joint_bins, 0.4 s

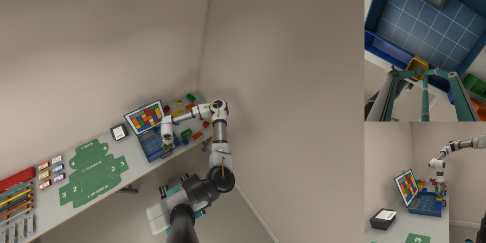R joints 89 38 -113 108 -98 65 -23, 415 -88 909, 0 4 -100, 8 -100 -4, 0, tips 0 -8 198, 4 3 199, -4 3 199. Torso joints 471. Base. Head -25 60. Camera 38 -36 1979, 45 -21 -87, -43 -90 0

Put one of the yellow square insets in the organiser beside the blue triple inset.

125 126 127 127 125 126 130 21 128 128 128 128 128 128 128 128 128 128 128 128 128 128 128
